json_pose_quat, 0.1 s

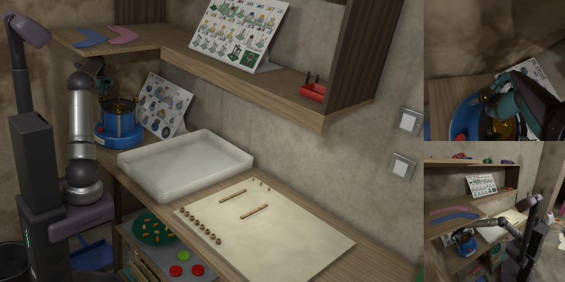R 442 583 241, 0 0 -100, 71 71 0, 41, tips 15 19 124, 24 74 125, 6 74 125, -10 41 66, -21 40 58. Base. Camera -425 -1172 1008, 61 64 -46, 75 -66 9
{"arm": {"position": [0.442, 0.583, 0.241], "rotation": [0.001, 0.383, 0.924, -0.001], "gripper": 0.041, "thumb": [0.015, 0.019, 0.124], "index": [0.024, 0.074, 0.125], "middle": [0.006, 0.074, 0.125], "ring": [-0.010, 0.041, 0.066], "little": [-0.021, 0.040, 0.058]}, "base": [0.000, 0.000, 0.000]}

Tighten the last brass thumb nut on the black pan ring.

{"arm": {"position": [0.476, 0.557, 0.253], "rotation": [-0.001, 0.314, 0.949, 0.002], "gripper": 0.040, "thumb": [0.015, 0.018, 0.124], "middle": [0.006, 0.075, 0.125], "ring": [-0.010, 0.040, 0.066], "little": [-0.021, 0.040, 0.059]}}
